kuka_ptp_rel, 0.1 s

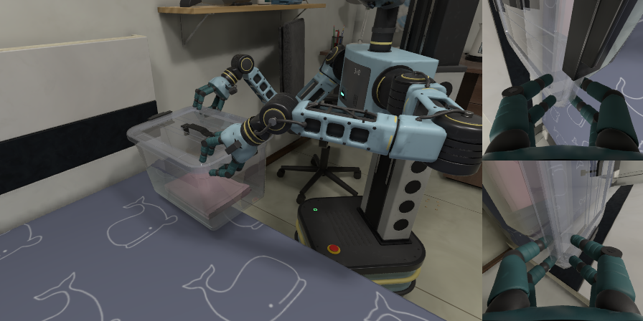R joints 34 0 -9 107 18 -90 -8, 611 -102 483, 69 35 -63, 56 28 78, 23, tips 18 -21 130, 19 19 130, -19 17 130, -19 -18 131. L joints 88 80 -84 109 94 -46 -5, 567 297 484, 63 -39 -67, -57 36 -74, 27, tips 18 22 129, 19 -21 131, -19 -18 130, -19 19 131. Torso joints 378. Camera 546 945 833, -6 -88 -47, -100 7 0

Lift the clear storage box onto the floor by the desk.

R: PTP_REL {A1 -1.57, A2 1.84, A3 3.19, A4 1.69, A5 3.01, A6 -0.69, A7 -2.17}
R: GRIP(8.5)
L: PTP_REL {A1 0.25, A2 -1.06, A3 -0.47, A4 3.76, A5 -5.12, A6 -0.63, A7 7.18}
L: GRIP(12.1)
SET_torso({t1 1.7})
